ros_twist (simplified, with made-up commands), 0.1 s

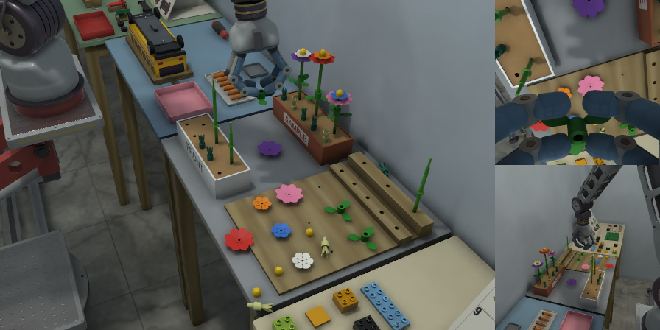R 668 -352 220, 4 -19 -98, 96 -25 9, 7, tips 18 -12 130, 18 12 131, -18 13 131, -18 -13 131. Base. Camera 282 -1105 734, 33 69 -64, 90 -43 0

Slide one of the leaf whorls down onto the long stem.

twist: {linear: {x: -0.162, y: 0.161, z: 0.062}, angular: {x: -0.05, y: -0.09, z: -0.62}}
gripper: {position: 0.007}
thumb: {thumb_x: 0.000, thumb_y: 0.000, thumb_z: 0.000}
index: {index_x: 0.000, index_y: 0.000, index_z: 0.000}
middle: {middle_x: 0.000, middle_y: 0.000, middle_z: 0.000}
ring: {ring_x: 0.000, ring_y: 0.000, ring_z: 0.000}
cmd_vel: {linear: {x: 0.000, y: 0.000}, angular: {z: 0.00}}
